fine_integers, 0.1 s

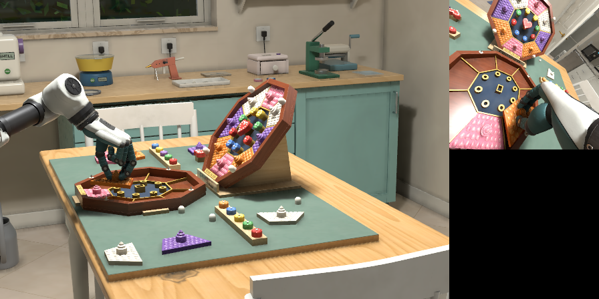R 311 -361 872, 1 0 -100, 57 -82 0, 13, tips 15 31 124, 24 58 126, 6 60 125, -10 42 56, -22 42 50. Base. Camera -989 -1455 1331, 83 51 -24, 52 -85 -2
31052,-36085,87163,29974,9328,87,1295,1493,3070,12423,2363,5779,12610,603,5950,12530,-1029,4219,5586,-2185,4211,5048,0,0,0

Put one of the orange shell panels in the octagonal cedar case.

29312,-36905,85752,30256,8270,-20,32,1681,4487,11984,2214,4962,12369,590,5386,12310,-1052,4241,5569,-2141,4212,5035,3,3,1
